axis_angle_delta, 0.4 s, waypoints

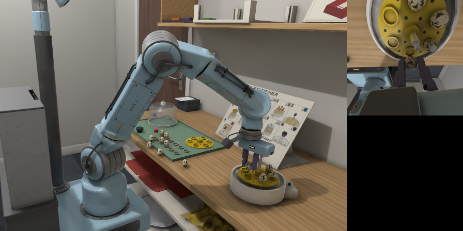R 442 -264 112, 0 0 -100, 18 -98 0, 24. Base. Camera -207 -810 514, 53 80 -30, 84 -54 4

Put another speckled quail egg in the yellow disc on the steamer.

position: 0.0 0.0 -2.8; rotation: 0.93 0.15 -0.33 0.1; gripper: 2.7
